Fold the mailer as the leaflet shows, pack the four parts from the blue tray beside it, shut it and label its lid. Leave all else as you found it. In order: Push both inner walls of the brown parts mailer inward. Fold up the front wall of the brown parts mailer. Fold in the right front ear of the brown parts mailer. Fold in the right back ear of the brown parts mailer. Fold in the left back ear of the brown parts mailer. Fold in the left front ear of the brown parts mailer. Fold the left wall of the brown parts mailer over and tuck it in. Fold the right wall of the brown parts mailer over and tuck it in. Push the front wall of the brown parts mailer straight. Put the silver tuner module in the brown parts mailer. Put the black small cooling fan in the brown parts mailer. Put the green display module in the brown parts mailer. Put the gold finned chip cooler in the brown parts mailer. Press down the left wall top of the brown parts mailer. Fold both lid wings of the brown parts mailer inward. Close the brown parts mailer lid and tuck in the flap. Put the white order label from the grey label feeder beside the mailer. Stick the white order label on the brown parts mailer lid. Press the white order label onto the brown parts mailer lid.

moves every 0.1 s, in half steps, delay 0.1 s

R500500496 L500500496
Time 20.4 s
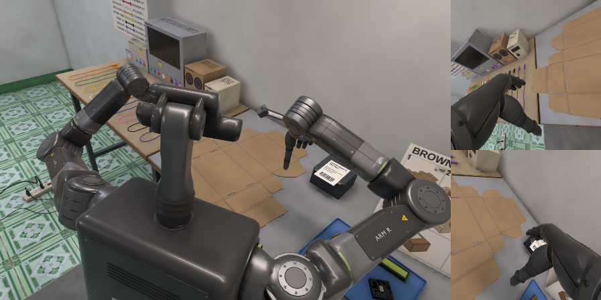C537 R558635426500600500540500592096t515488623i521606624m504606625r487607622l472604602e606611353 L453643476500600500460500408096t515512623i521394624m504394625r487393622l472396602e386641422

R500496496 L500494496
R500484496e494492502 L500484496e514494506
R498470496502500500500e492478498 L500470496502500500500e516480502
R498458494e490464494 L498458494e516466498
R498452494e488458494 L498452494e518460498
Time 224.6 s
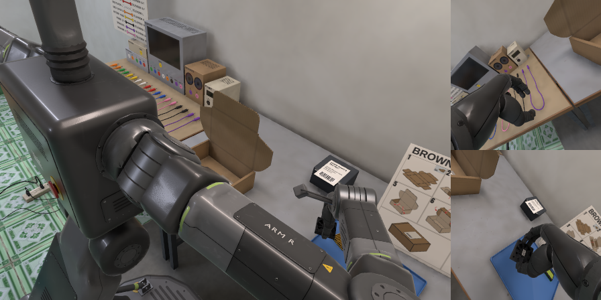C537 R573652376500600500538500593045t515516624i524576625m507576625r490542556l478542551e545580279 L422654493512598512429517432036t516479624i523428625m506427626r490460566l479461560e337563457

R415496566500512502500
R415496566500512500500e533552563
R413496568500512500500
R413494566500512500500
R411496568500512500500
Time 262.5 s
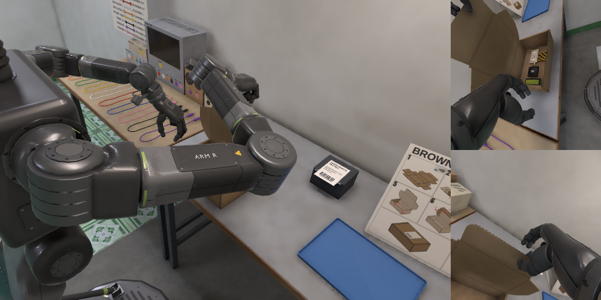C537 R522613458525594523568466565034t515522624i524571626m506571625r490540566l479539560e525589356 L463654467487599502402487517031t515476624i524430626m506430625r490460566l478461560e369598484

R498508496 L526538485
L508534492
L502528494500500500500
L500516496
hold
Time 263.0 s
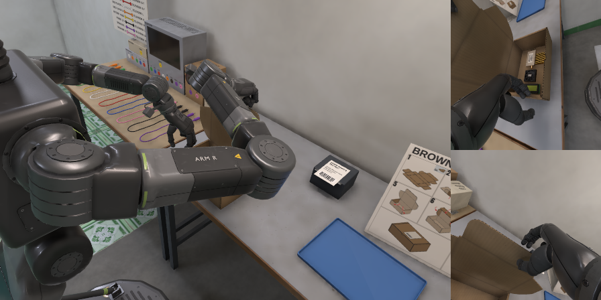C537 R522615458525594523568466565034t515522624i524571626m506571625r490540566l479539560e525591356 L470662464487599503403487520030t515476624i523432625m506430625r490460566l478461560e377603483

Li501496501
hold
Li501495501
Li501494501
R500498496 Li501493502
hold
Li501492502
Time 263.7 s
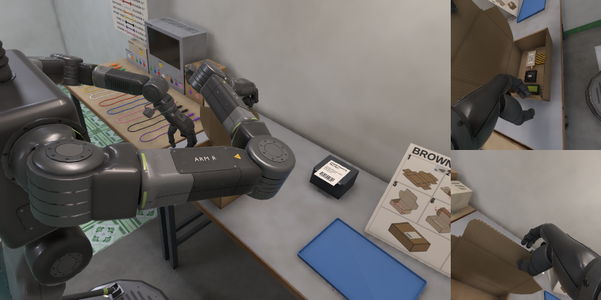C537 R522615458525594523568466565034t515522624i524571626m506571625r490540566l479539560e525591356 L470662464488599503403487520030t515476624i524433624m506430625r490460566l478461560e377603483

R500498498
Li501492502
Li501491502
Rt500504500i500494500m500495500
Li501490502
Rt500504500i500494499m500495500
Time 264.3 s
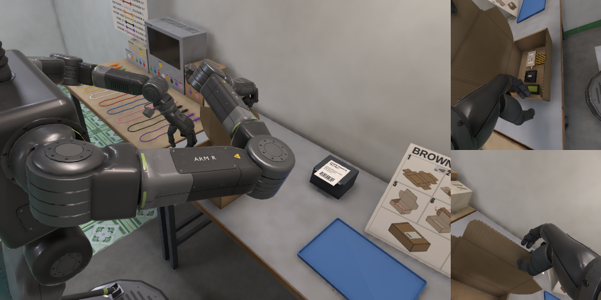C537 R522615458525594523568466565029t515524624i524568626m506569625r490540566l479539560e525591356 L470662464488599502403488520030t515476624i524432625m506430625r490460566l478461560e377603483

Rt500504500i500494499m500495500
Ri500495500m500495500 Li501489501
Rt500503500m500495500
Rt500504500i500496500m500495500 L496512498
Ri500495500m500495500 Li501489502
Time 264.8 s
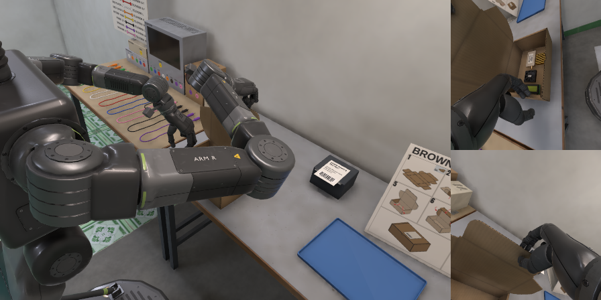C537 R522615458525594523568466565017t515529624i524560625m506561625r490540566l479539560e525591356 L470662464488599502403487520030t515476624i524432625m506430625r490460566l478461560e377603483

Rt500504500i500495500m500495500
Rt500504500i500495500m500495500 Li501488502
Rt500504500i500495500m500495500
Rt500505500i500495500m500495500 Li501488502
Rt500505500
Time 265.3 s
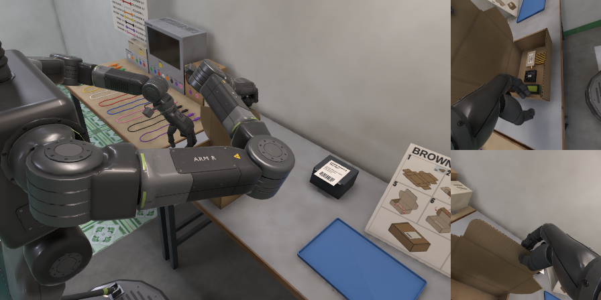C537 R522615458525594523568466565004t515534624i524553626m506553625r490540566l479539560e525591356 L470662464488599502403487520031t515476624i524431625m506430625r490460566l478461560e377603483

Rt500501499i500498499m500499499 Li501487502
Rt501516494i497491496m499493496r500500499l500500499
Rt503530486i496485493m499487492r500500497l500500497
Rt505539478i495481490m498482488l501500497
Rm500483489r500500497 Li501487502
Rr500500497l501501497 Li501486502
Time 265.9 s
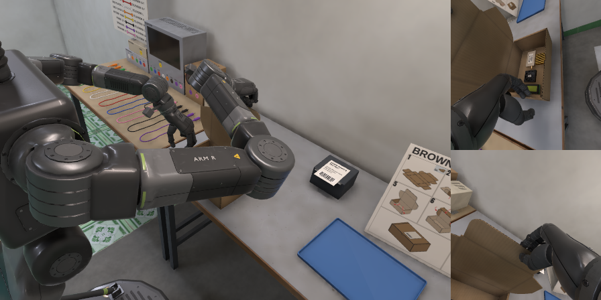C537 R522615458525594523568466565000t515537624i526549625m504550624r490540563l479539557e525591356 L470662464488599502403487520031t515476624i523431625m506430625r490460566l478461560e377603483

Rt505536480i495481490
Rr500500497l500500498 Li502486502
Rr500501497l500500498
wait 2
Rr500501498l500501498 Li501485502
hold
R502496496
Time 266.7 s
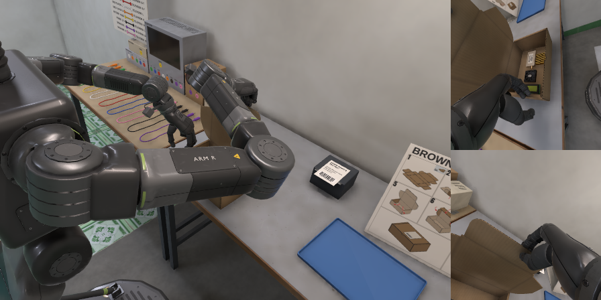C537 R522615458525594523568466565000t515538623i523550625m506550624r490541557l478541552e525591356 L469662464488599502403487520031t515476624i524431625m506430625r490460566l478461560e377603483

Rr499501499l500501499
Li501492501
Li499509499
Li499512499m500496502
R498498496502500498500 Li499510498
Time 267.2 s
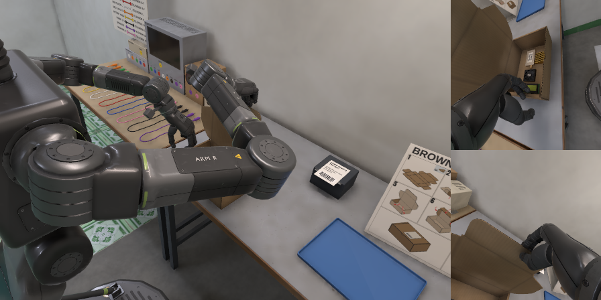C537 R522615458525594523568466565000t515538623i523550625m506550624r490542556l478542551e525591356 L470663465487599503403487520033t515476624i524423627m506433624r490460566l478461560e377603483

R496498490510500490500 Lm500495502
R490500480520502480500 Li500505499
R483502474525502473500 Li499505499m501494502
R479504474527500471500 Li499505499
R480506476527500469500 Li499506499m501493503
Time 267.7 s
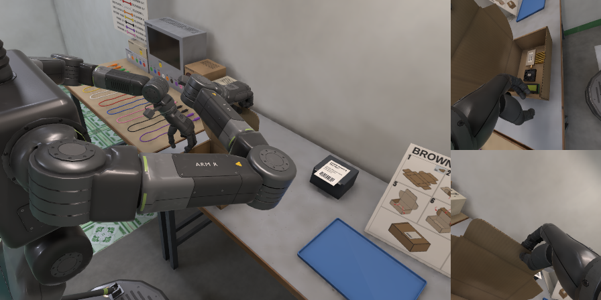C537 R519615454540584537562446557000t515538623i523550625m506550624r490542556l478542551e525596352 L470663465487599503403487520031t515476624i524428625m506432624r490460566l478461560e377603483

R478510476527500469500e492530494
R480514476527500469500e492530496 Li499507499
R480518476527500469500e488536498 Lm500493502
R480526476527500469500e484542500 Li499508499m500492502
R480532476527500469500e480542502
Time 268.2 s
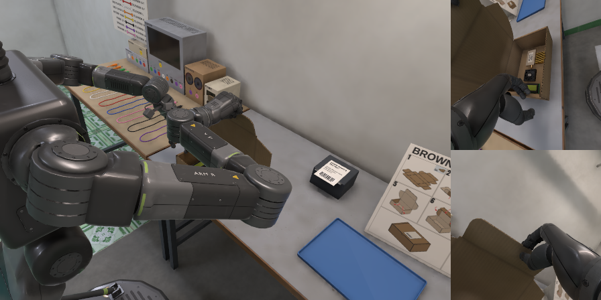C537 R515617450557563553546422543000t515539623i523551625m506551625r490542556l478542551e524602349 L470663465487599503403487520032t515476624i524428626m506432625r490460566l478461560e377603483

R482540478527500469500e478544504 Li498509499
R486546482527502469500t505534481i495479489m499481488r500501500e476544508 Lm501492502
R490554486525502469500e472544513 Li498509498m501491503
R494558490525500471500e470542517 Li499510498
R500562494525500471500e466542523
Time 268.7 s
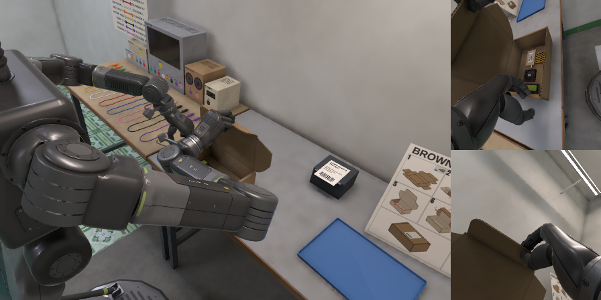C537 R510624446570530565522405520000t515540623i523551625m506551625r490543556l478542551e520612348 L470663464487599503403487520032t515476624i524428626m506431625r490460566l478461560e377603483

R506564500523500472500
R512560508518502478500 Li498510497m501490503
R520556514512500486500
R518544512506500494500 Li498511497m501489503
R510530504
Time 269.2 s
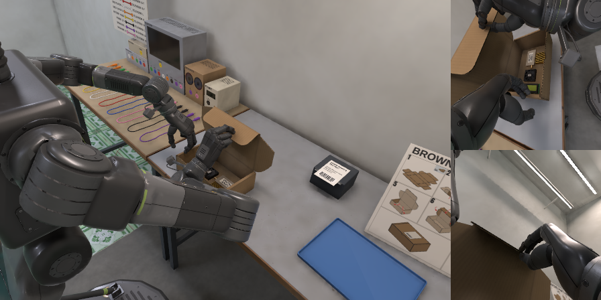C537 R513634448573501569501400501000t515538624i523550625m506552624r490543556l478542551e512621353 L470663464488599503403487520031t515476624i524428626m506432625r490460566l478461560e377603483

Rt505537479i495481490m499481489
Li498512497m501488503
Rt504534483i495482491m499482490
R498506492488502510500t502516494i497491497m500491496 Li498513497
R490484486482502516500t500499500i499500500m500499500
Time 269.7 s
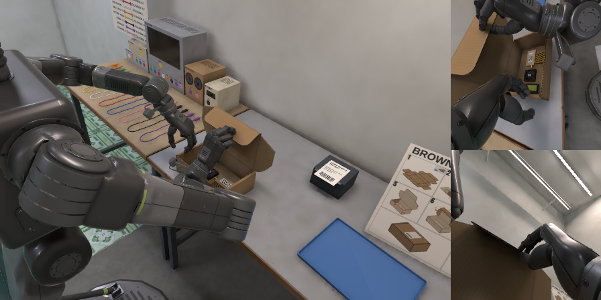C537 R513635449573499568500400499000t516538624i524551625m506553625r490543556l478542551e511622354 L470663464488599503403487520031t515476624i524428626m506432625r490460566l478461560e377603483

R477466474480500518500i499500500m499501500e528476479 Lm501487503
R465452465482500518500t499498500i499501500m499502500e528474479 Li497513497
R459450453482500518500t499498500i499502500m500503500e524478478 Lm500486503
R461450445482498522500t500496500i500503499m500504500e519482474 Li497513497
R481462448483496526500t500491500i501513499m500510500r500498503l500498504e523480466 L496486498m501485503
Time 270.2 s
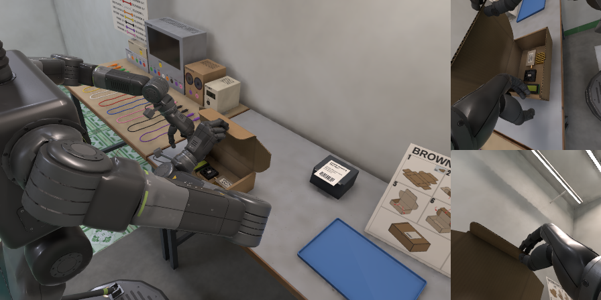C537 R505626440571521567515402514005t515535624i523555626m506555625r490543556l478542551e517618347 L470663464487599503403487520031t515476624i524429626m506432625r490460566l478461560e377603483

R507476458485494530500t500488500i501517499m500514500r500497504l500499503e525474459 L498460500i498514496
R529488465485492532500t500492500i500513500r500498506l501498506 L500444510496490498500i500507498
R537490467485492532500i500505500l501499504 L500442520490476494500i502492502m500506499
R539492467485492532500l500500503 L497452526486468492500i502489503m499511498
R539494467485492532500r500500502l500500502 L495458526486466490500m499511498
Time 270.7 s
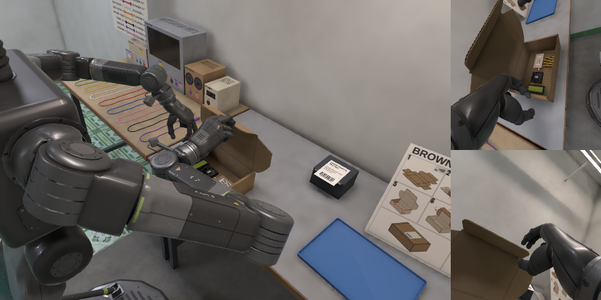C537 R509622431558549566540413530031t515524624i524570625m506570625r490540563l479539557e524610334 L470653467489599497401490510032t515476624i523436624m507421627r490460566l478461560e375600484

R539494469485490532500r500500502e523450444 L495462526486466490500
R541494469485490534500r500500502e519444446 L497464528484466490500e472486503
R543494471485492534500r500500502l501500501 L499464528484468490500i500499500
R543494471485492534500 L497462528486466490500
R545496475485492532500 L495462526486466492500
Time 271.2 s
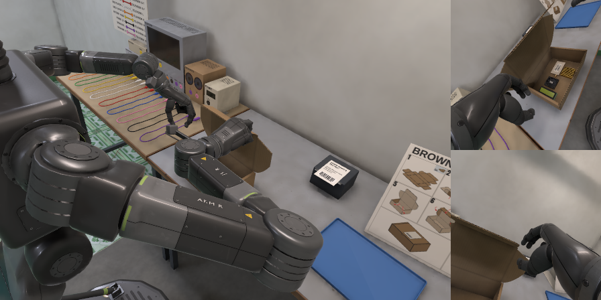C537 R519621424535571561560433544031t515524624i524570625m506570625r490540565l479539559e529598316 L469643475501598482402498481031t515476624i524431625m506430626r490460566l478461560e367596485

R548496481483492532500 L495462526486466492500
R550498487483492534500 L497464528486468490500
R554500493485492534500 L497464526486468490500
R558502501485492534500e506456500 L497464528484466490500
R560500507485490534500 L501462528484466490500
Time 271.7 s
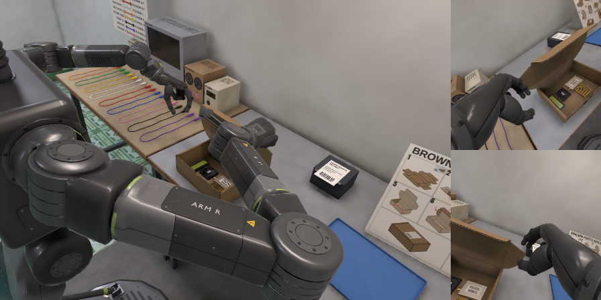C537 R532622421504587549573464558031t515524624i524570625m506570625r490540566l479539559e530584304 L469632483518594471413501450031t515476624i524430625m506430626r490460566l478461560e360594484

R562500513485490534500 L515462536486468492500
R564502515485492534500 L533460545488468492500
R564504517485492534500 L557466551490478494500
R564504517485492532500 L577474550494488496500
R544502513488494524500 L563484535
